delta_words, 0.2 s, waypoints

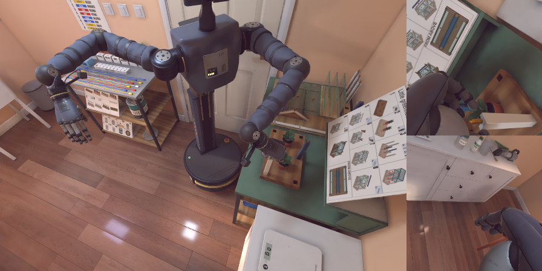R -517 555 497, 0 100 0, 45 0 -90, 96, tips 15 -12 123, 21 106 124, 4 106 125, -13 107 122, -28 104 102. L 238 728 428, 15 94 32, -90 -1 43, 20, tips 15 -23 124, 15 -71 125, 6 -44 72, -10 -40 64, -22 -40 58. Base. Camera 913, -6 79 61, 100 8 0

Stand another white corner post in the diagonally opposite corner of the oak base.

R left 1 tipaway 0t500500500i500500500r500500500 L right 10 up 50 away 50 tipaway 0t500500500i500500500m500500502r500500501l501500502 B500500500
